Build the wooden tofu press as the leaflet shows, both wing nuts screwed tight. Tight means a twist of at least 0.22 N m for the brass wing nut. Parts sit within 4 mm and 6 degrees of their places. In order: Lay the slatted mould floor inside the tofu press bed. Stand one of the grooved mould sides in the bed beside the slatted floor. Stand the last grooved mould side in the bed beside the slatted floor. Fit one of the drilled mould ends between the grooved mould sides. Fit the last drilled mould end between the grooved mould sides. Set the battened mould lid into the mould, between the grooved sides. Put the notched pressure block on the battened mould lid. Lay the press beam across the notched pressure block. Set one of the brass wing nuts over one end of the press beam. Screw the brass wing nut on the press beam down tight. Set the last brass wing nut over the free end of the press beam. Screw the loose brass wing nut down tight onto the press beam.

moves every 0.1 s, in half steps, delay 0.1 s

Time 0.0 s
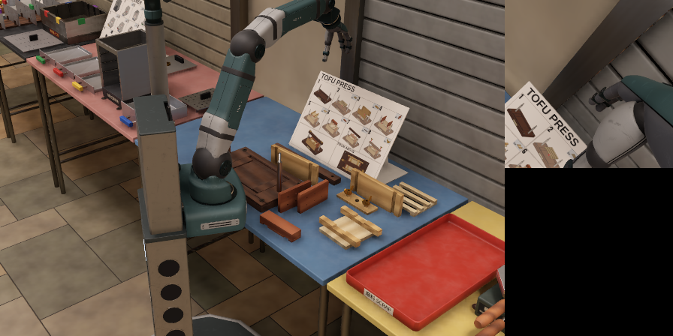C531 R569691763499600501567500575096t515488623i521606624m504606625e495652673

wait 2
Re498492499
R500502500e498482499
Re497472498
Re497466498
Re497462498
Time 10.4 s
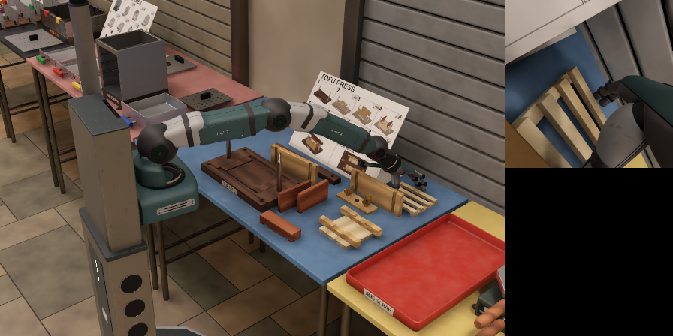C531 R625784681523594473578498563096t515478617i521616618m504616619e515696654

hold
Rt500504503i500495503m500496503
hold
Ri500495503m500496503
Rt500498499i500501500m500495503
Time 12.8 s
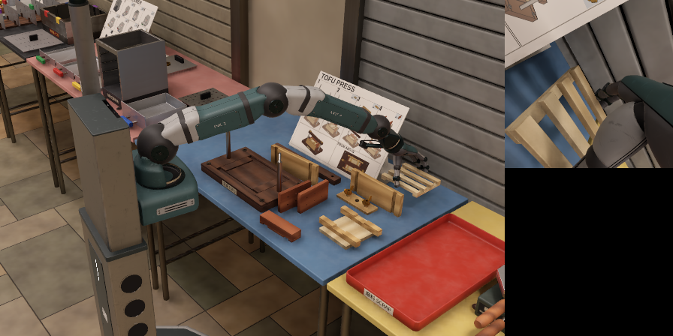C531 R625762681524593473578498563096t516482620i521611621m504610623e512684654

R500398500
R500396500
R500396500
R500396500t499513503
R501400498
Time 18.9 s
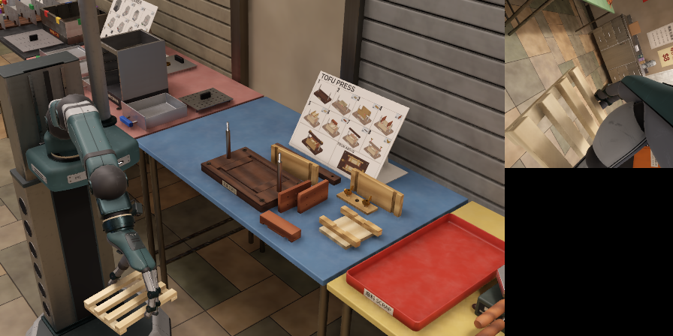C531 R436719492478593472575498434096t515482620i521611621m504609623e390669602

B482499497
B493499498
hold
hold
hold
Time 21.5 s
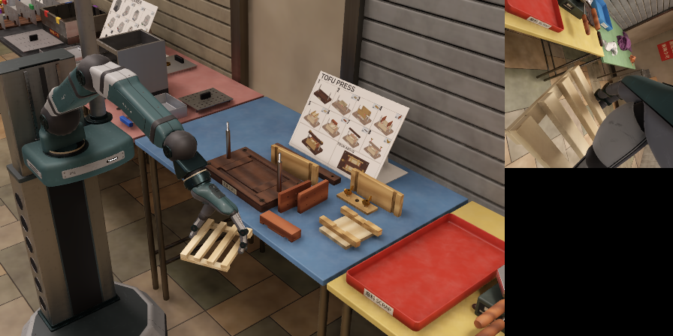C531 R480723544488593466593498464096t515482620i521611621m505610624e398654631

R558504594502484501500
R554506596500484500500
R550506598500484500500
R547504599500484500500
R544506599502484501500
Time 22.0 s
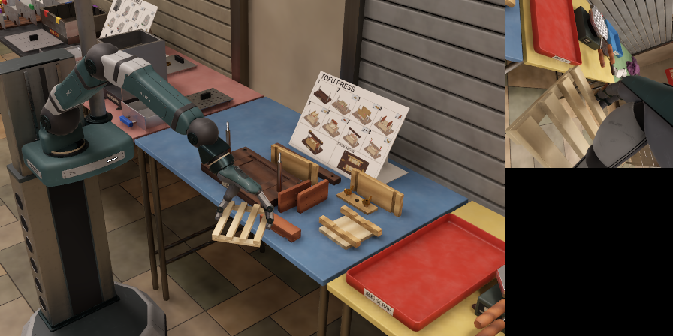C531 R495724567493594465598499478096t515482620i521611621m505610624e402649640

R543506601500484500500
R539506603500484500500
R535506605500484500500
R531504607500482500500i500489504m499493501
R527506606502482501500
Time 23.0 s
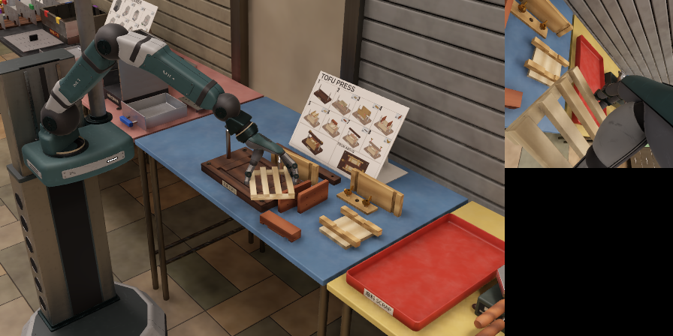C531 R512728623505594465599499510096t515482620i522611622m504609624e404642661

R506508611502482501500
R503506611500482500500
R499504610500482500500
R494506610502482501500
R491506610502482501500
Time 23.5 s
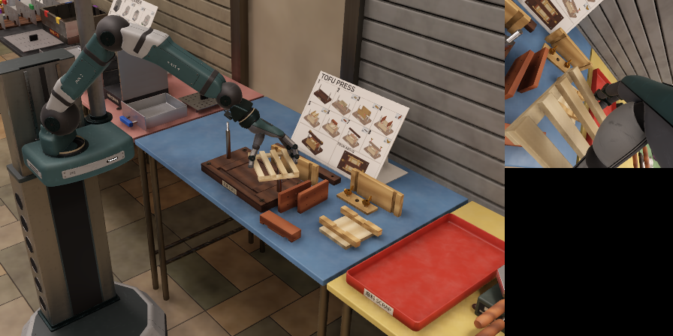C531 R513730650510594466596499526096t515482620i522611622m504609624e403639671

R487506609500482500500
R483508609500482500500
R480506609500482500500
R477506609500480500500
R471506608500480500500
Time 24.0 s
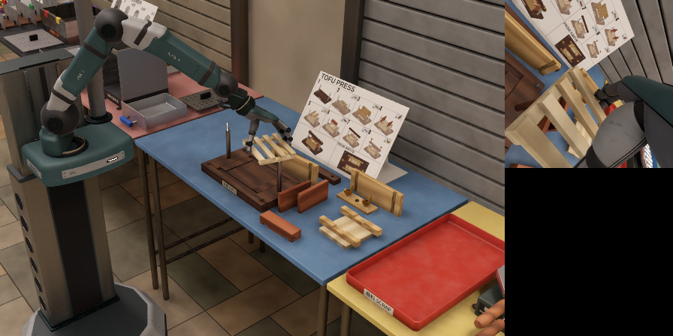C531 R510731678515594469591499542096t515482620i522611622m504609624e400637679

R467508607502482501500
R464514603502482501500
R462526599502482501500
R463546587500484500500
R467566572500486500500
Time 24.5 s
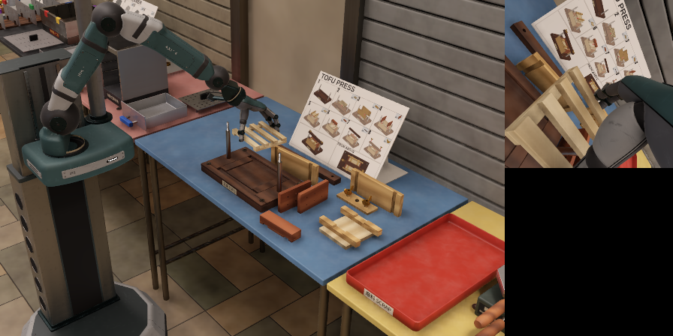C531 R502735701520594472583499555096t515482620i522611622m504609624e397636685

R476586549500490500500
R486598529
R495606514500498500500
R496604505i499488504m500494501
R499586502500500500500
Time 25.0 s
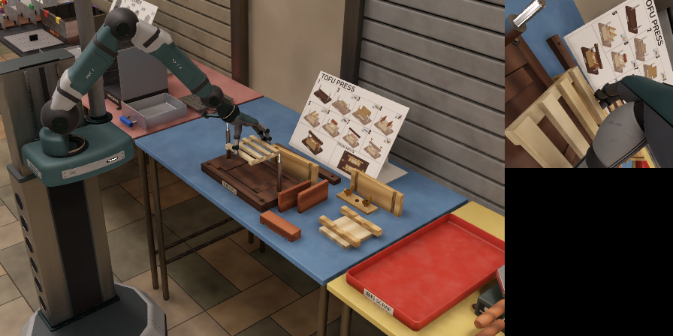C531 R497760712522594473579500562096t515482620i522611622m504609624e409645692

R499564502
R499536502
hold
hold
hold
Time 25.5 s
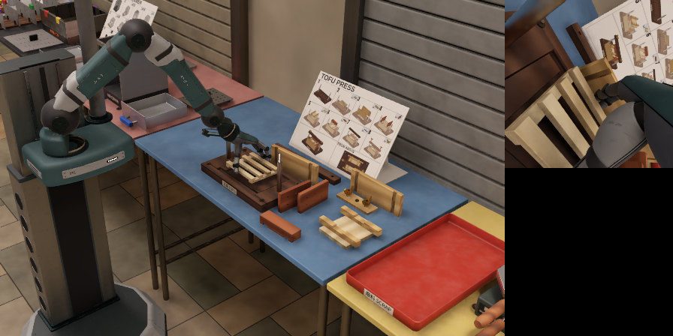C531 R497772712522594473579499562096t515482620i521611622m504609624e414650693

hold
hold
R500502500
R502506501498498499500
R503510500
R500510500
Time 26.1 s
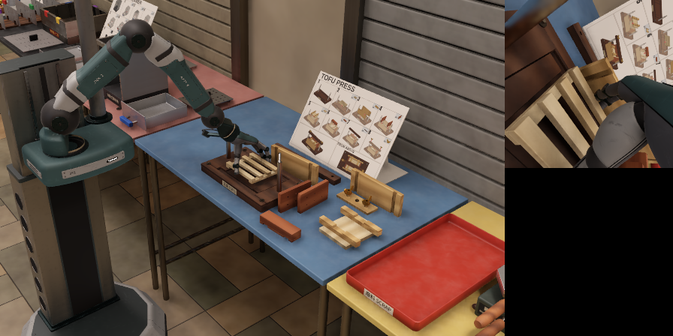C531 R498773713522594473578500563096t515482620i521611622m504609624e415651693

R500510500
R500512500
R500512500
R500510500
R500508500
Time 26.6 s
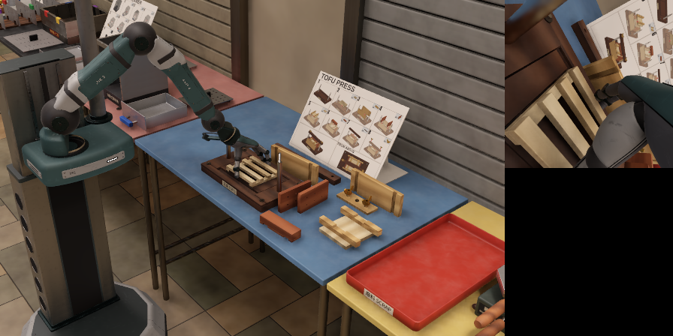C531 R498775713522594473578500563096t515482620i521611622m504609624e416653694

R500508500
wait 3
Rt499506501i500493502m500497500
Rt500501500i500499500m500499500
Rt500498499i500502499m500502499
Rt500495497i500504498m500504498
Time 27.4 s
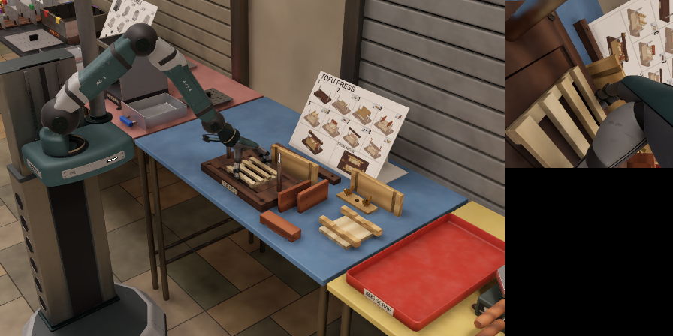C531 R498777713522594473578499563096t515482620i521612621m504610624e417654694

Rt500493496i500507495m500509494
Rt499493495m500508494
Rt499497498i500503497m500505496
hold
hold
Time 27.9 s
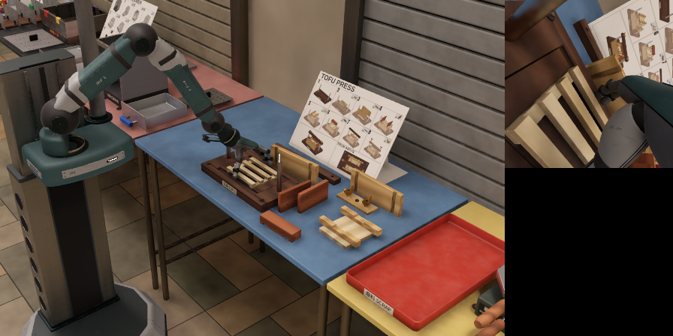C531 R498777713522594473578499563096t515475615i521619616m504619617e417654694

Rt501501500
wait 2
R500480500
R500458500
R503432500
R512422504498498499500t499502502i500495504m500494504
R539432511497496498500t500511507i500489507m500488507
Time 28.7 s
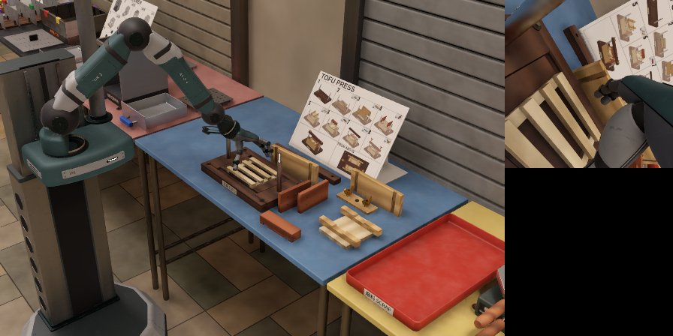C531 R499765713523593473578499563096t515476616i521618617m504618618e411647692

R567452520497494498500t500511507i500488507m500488507
R587474527495494496500t500509505i500487506m500488504
R596488531495492496500t500511504i500489504m500488502
R598496532495492496500t500514502i500491502m500489501
R594498531496492495500i500488500m500487500
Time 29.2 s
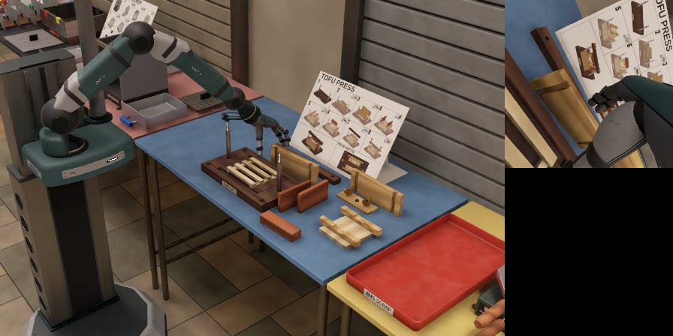C531 R518758718526592471574500567096t515489624i521601625m504601625e416653694

R579498528496494495500t500512500i500489500m500488500
R559498521498496496500t500511500i500489500m500488500
R533498512t500511500i500488500m500488500
R511498505500498497500t500511500i500488500m500488500
Rt500510500i500489500m500488500
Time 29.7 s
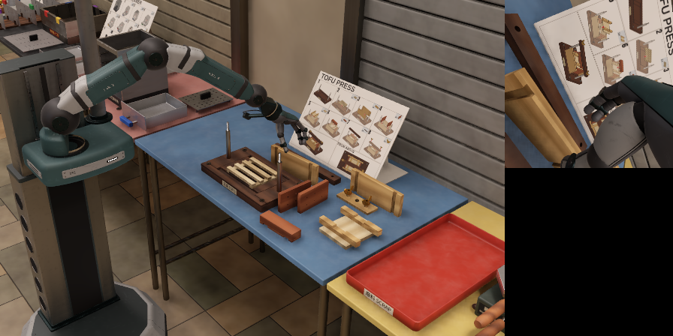C531 R534757723529591469572501570059t515508625i521583626m504582625e425666697

Rt500510500i500495500m500495500
R500500500t500509500i500495500m500496500
Rt500501500
Rt500502500i500497500m500498500
Rt500503499i500497499m500498499
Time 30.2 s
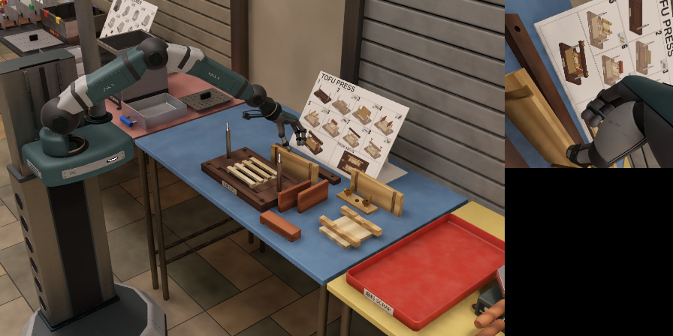C531 R533757723530590469571500570039t515519625i521573626m504573625e425666697

Rt501510498i500494499m500497499
Rt500502500i500498500m500499500
Rt500505500i500496500m500498500
Rt499496501i500503501m500501501
R500504500
R501532498
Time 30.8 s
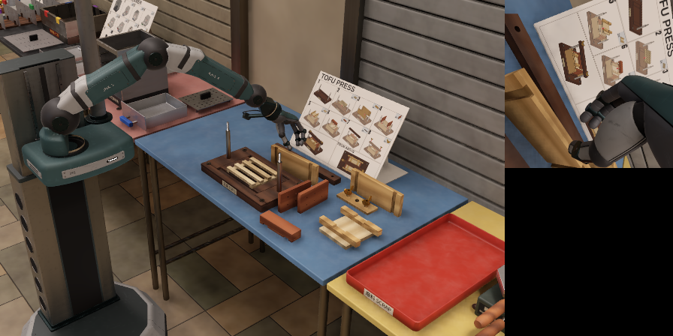C531 R533757723530590469571500570031t515524624i521569625m504571625e425666697

R501560498502502501500m500501500
R501564498
R500546500
R497524500
hold
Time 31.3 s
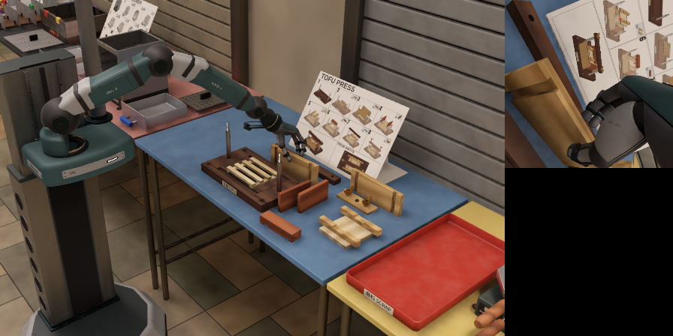C531 R534769723529591470572500569035t515522624i521572626m504572625e428673698

hold
Rt500506500i500494500m500495500
hold
Ri500493500m500495500
Rt500505500i500493500m500495500
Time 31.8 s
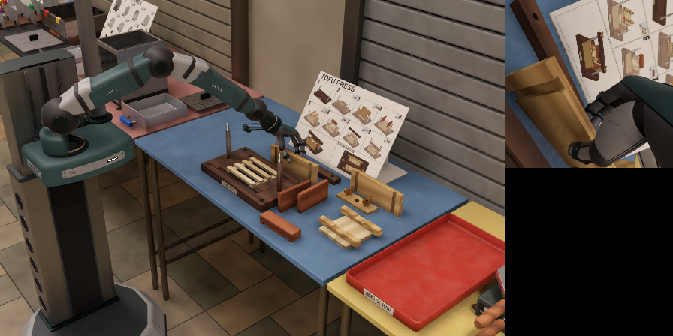C531 R533770723529591470572500569028t515525624i521568626m504568625e428673698

Rt500504500i500493500m500495500
Rt500504500i500493500m500495500
Rt500504500i500493500m500495500
Rt500505500i500496500m500495500
Rt500500499i500498499m500495500
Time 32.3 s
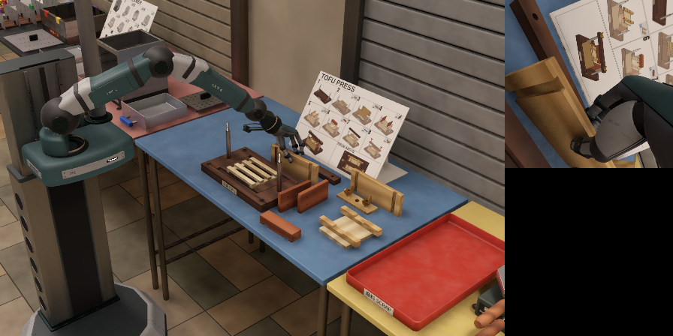C531 R533770723529591470572500569015t515530625i521559626m504561626e428673698

Rm500494500
Rt500506498i500493498m500499499
Rt501513497i499490497m500499498
Rt502519495i499488496m500498497
Rt502519495m500496498
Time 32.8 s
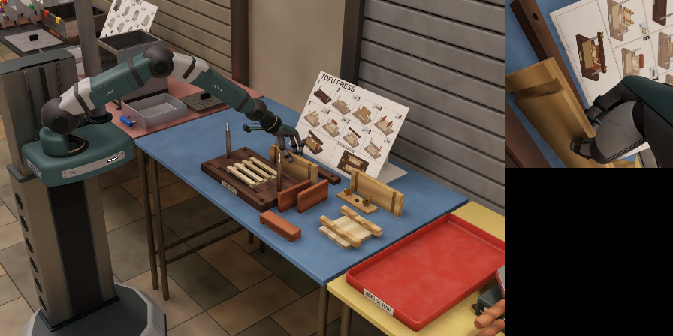C531 R533770723529591470572500569012t515531624i521557626m504558625e428673698

Rt502517495i499488496
hold
hold
R500466500
R500430500
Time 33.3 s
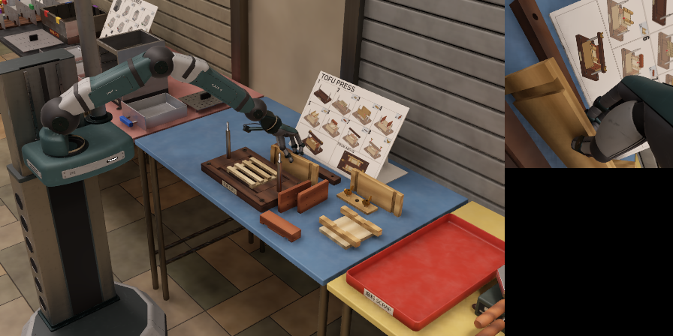C531 R533770723529591470572500569011t515532624i521557626m504558625e427671698

R501404498
R498410499
R500442500
R500478500
hold
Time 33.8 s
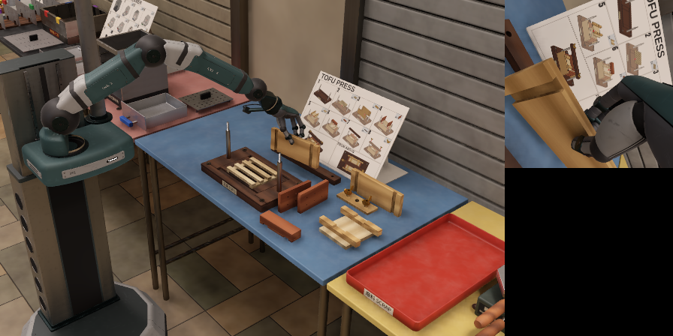C531 R533751723529591470572500569011t515532624i521557626m504558625e423663697

hold
B501500501
R498498499 B506500510
B513500522
R500500500 B517500531
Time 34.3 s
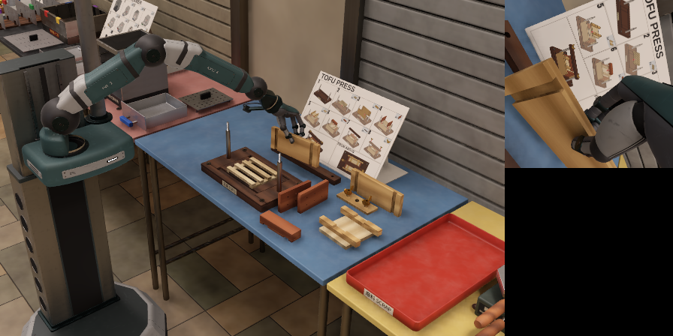C531 R534751725530591470571500570011t515532624i521557626m504558625e424663697

B514500525
hold
R498498499
hold
hold
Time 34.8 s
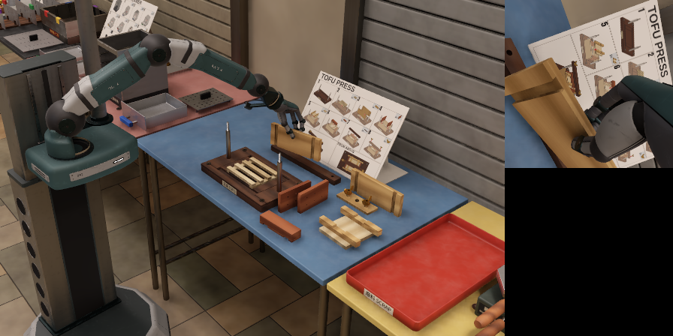C531 R534751733531591472567500574011t515532624i521557626m504558625e426663698

hold
hold
hold
R500478500
R500454500
